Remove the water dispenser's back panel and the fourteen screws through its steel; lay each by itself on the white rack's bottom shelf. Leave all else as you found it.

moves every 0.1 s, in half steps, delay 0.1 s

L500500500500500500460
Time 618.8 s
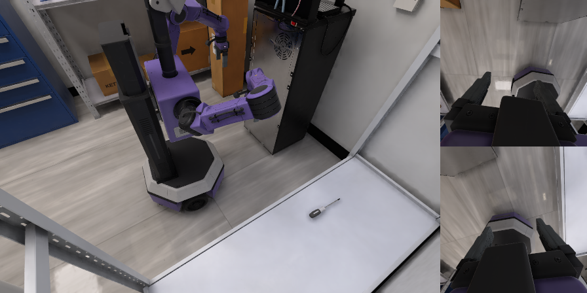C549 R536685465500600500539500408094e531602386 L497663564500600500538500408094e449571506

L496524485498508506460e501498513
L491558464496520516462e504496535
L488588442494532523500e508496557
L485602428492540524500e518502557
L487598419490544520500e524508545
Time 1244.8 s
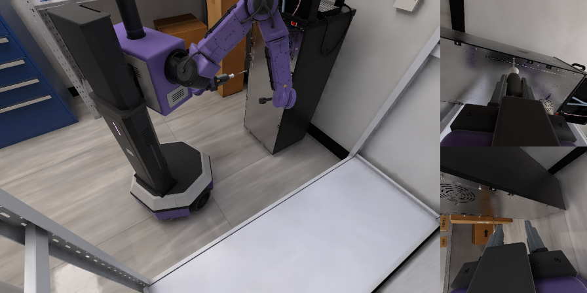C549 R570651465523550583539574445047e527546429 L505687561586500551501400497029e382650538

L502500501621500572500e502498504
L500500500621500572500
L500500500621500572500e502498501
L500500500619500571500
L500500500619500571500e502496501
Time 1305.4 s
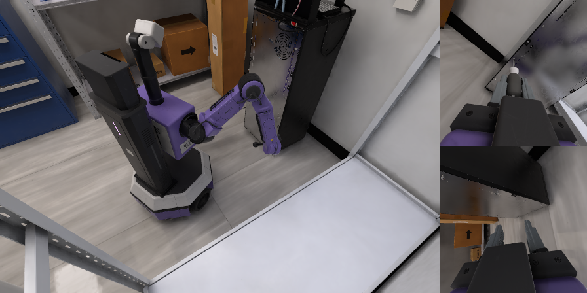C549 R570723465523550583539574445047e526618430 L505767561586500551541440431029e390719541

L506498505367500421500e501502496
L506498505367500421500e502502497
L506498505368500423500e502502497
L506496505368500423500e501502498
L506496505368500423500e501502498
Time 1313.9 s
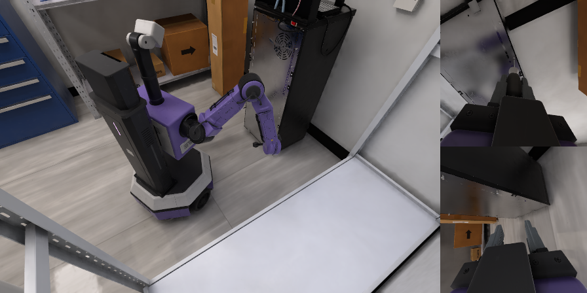C549 R570723465523550583539574445047e526618430 L504766561586500551457446573029e388720540

L500500500620500569500
L500498500622500570500
L500498500622500570500e502498501
L500498500622500570500
L500498500620500569500
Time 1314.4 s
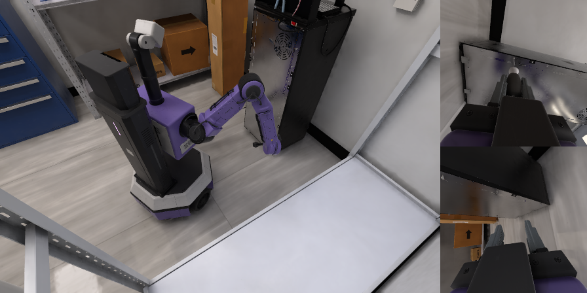C549 R570723465523550583539574445047e526618430 L504766561586500551503400496029e388719541

L502498501620500569500e502498501
L500498500620500569500
L500500500620500569500
L500500500622500570500e503498500
L500500500622500570500
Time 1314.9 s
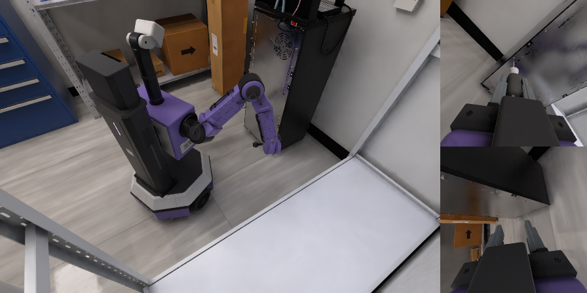C549 R570723465523550583539574445047e526618430 L504766561586500551543446427029e388719541

L500500500622500570500
L500498500620500569500e503498502
L500498500620500569500
L500498500620500569500e502500501
L502498501617500567500
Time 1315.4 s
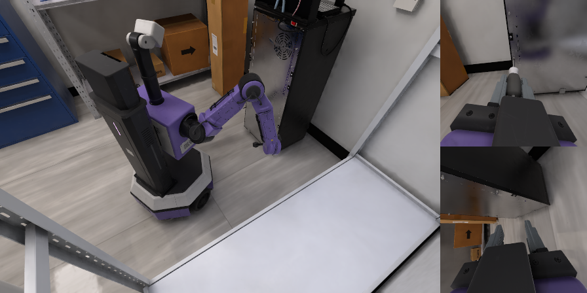C549 R570723465523550583539574445047e527618430 L504766561586500551547538421029e389718542

L503500502596500555500
L506498505570500540500
L505498504541500522500
hold
L503498502508500503500
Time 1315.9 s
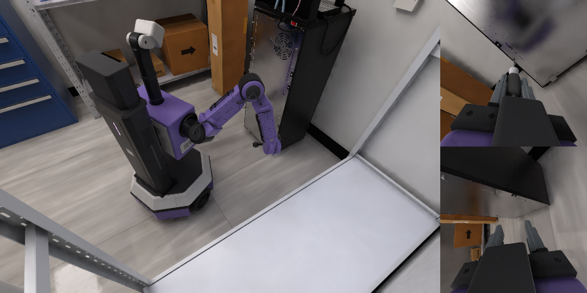C549 R570723465523550583539574445047e526618430 L505766561586500551527585455029e390717542

hold
hold
hold
L505498504460500476500e499506494
L506498505421500453500
L506498505387500434500
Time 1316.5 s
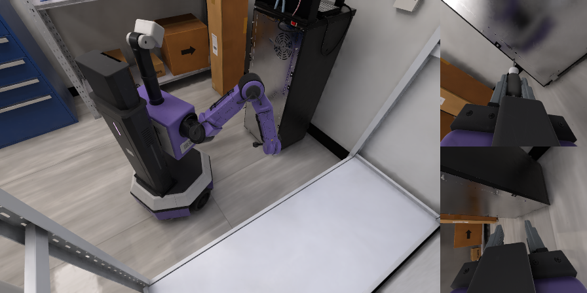C549 R570723465523550583539574445047e526618430 L505766561586500551527584454029e390717542

L506498505376500426500e502506494
L506498505370500424500e499506494
L506498505368500423500e499506494
L506496505368500423500e500504497
L506496505367500421500e501502496
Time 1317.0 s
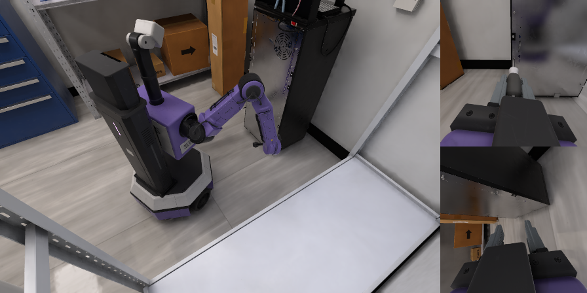C549 R570723465523550583539574445047e526618430 L505767561586500551551508414029e389719541

L506498505367500421500e501502496
L506498505367500421500e502502497
L506498505368500423500e502502497
L506496505368500423500e501502498
L506496505367500421500e502502497
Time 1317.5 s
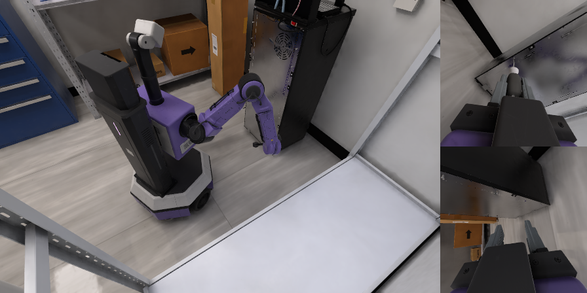C549 R570723465523550583539574445047e526618430 L505767561586500551530419450029e389719540

L506498505367500421500e502502497
L506498505367500421500e502502497
L506498505368500423500e502502497
L506498505368500423500e502502497
L506498505367500421500e502502497
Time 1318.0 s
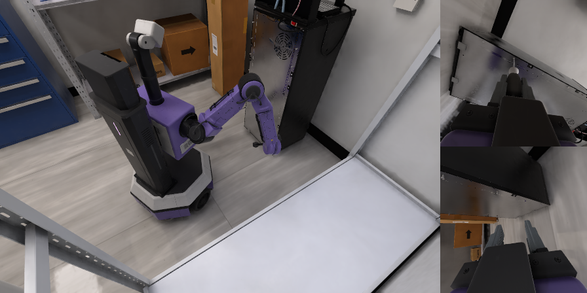C549 R570723465523550583539574445047e526618430 L505766561586500551480408534029e388720540

L506498505367500421500e502502497
L506496505367500421500e502500497
L506496505368500423500e502500497
L506498505368500423500e504500498
L506498505368500423500e504500498
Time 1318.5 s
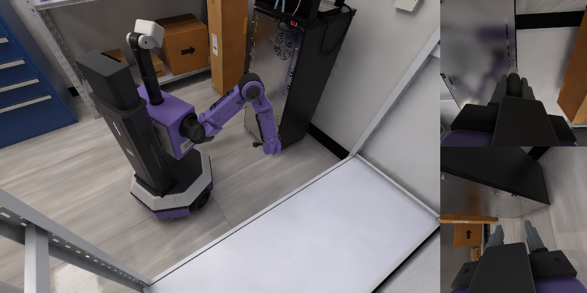C549 R570723465523550583539574445047e526618430 L505766561586500551449487585029e388721539

L505498504376500426500e503500500
L500498503413500450500
L497498500460500476500
L496498499502500501500
L498498499530500517500
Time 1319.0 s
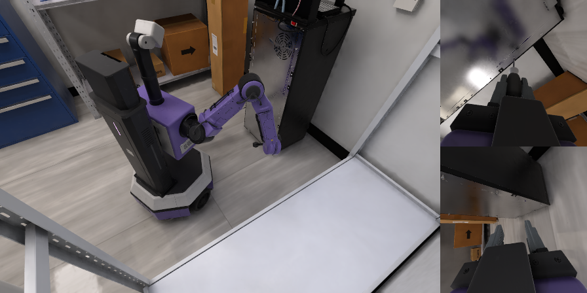C549 R570723465523550583539574445047e526618430 L505766561586500551460562567029e387721539

L498498499560500533500e497500498
L500498500587500550500
L500498500606500562500
L500498500617500567500e500500500
L500498500620500569500
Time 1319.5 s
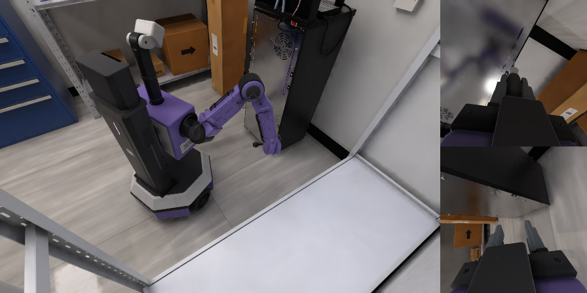C549 R570723465523550583539574445047e526618430 L504766560586500551451528582029e387720540

L500498500621500568500
L500498500620500569500e502498501
L502498501620500569500
L502498501622500570500e500500500
L500500500622500570500
